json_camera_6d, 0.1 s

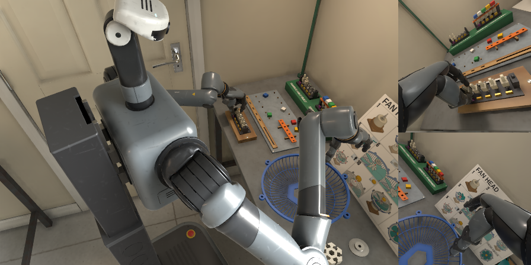R 438 55 885, 7 69 72, 86 -41 31, 96, tips 17 -13 122, 29 106 123, 6 107 125, -18 107 121. L 166 -98 1261, 13 68 72, -83 47 -29, 9, tips 17 -28 124, 25 -64 125, 6 -44 70, -13 -41 62. Base. Camera 897, -7 -69 -72
{"right": {"position": [0.438, 0.055, 0.885], "rotation": [-0.507, -0.596, 0.623, 0.859, -0.407, 0.310], "gripper": 0.096, "thumb": [0.017, -0.013, 0.122], "index": [0.029, 0.106, 0.123], "middle": [0.006, 0.107, 0.125], "ring": [-0.018, 0.107, 0.121]}, "left": {"position": [0.166, -0.098, 1.261], "rotation": [0.535, 0.565, -0.628, -0.835, 0.468, -0.290], "gripper": 0.009, "thumb": [0.017, -0.028, 0.124], "index": [0.025, -0.064, 0.125], "middle": [0.006, -0.044, 0.070], "ring": [-0.013, -0.041, 0.062]}, "base": [0.000, 0.000, 0.000]}

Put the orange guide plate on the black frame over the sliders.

{"right": {"position": [0.438, 0.055, 0.885], "rotation": [-0.507, -0.596, 0.623, 0.859, -0.407, 0.310], "gripper": 0.096, "thumb": [0.017, -0.013, 0.122], "index": [0.029, 0.106, 0.124], "middle": [0.006, 0.107, 0.125], "ring": [-0.018, 0.107, 0.121]}, "left": {"position": [0.166, -0.099, 1.261], "rotation": [0.535, 0.565, -0.628, -0.835, 0.468, -0.290], "gripper": 0.010, "thumb": [0.017, -0.028, 0.123], "index": [0.025, -0.065, 0.125], "middle": [0.006, -0.044, 0.075], "ring": [-0.013, -0.040, 0.065]}, "base": [0.000, 0.000, 0.000]}
